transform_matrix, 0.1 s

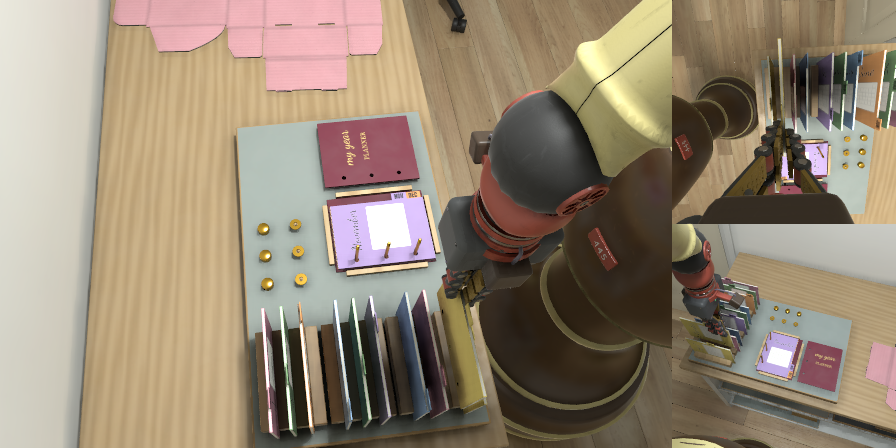R 468 24 970, 0 0 -100, 98 -19 0, 3. Base. Camera 670 167 1555, -14 -40 -91, -95 30 1
matrix: 0.186 0.982 0.004 0.468 0.982 -0.186 0.001 0.024 0.002 0.004 -1.000 0.970; gripper: 0.003
base: 0.000 0.000 0.000

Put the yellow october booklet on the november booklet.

matrix: 0.239 0.970 -0.037 0.465 0.970 -0.236 0.059 0.016 0.048 -0.050 -0.998 1.006; gripper: 0.000
